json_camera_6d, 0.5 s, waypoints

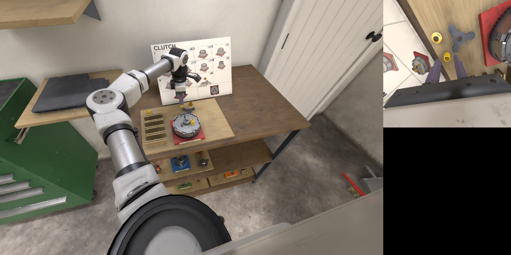R -54 -144 792, 0 64 77, 8 77 -64, 32. Camera 582, 0 -64 -77
{"arm": {"position": [-0.054, -0.144, 0.792], "rotation": [0.997, -0.062, 0.051, 0.080, 0.767, -0.637], "gripper": 0.032}}

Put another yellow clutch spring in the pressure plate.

{"arm": {"position": [-0.054, -0.132, 0.808], "rotation": [0.997, -0.062, 0.050, 0.080, 0.767, -0.636], "gripper": 0.000}}
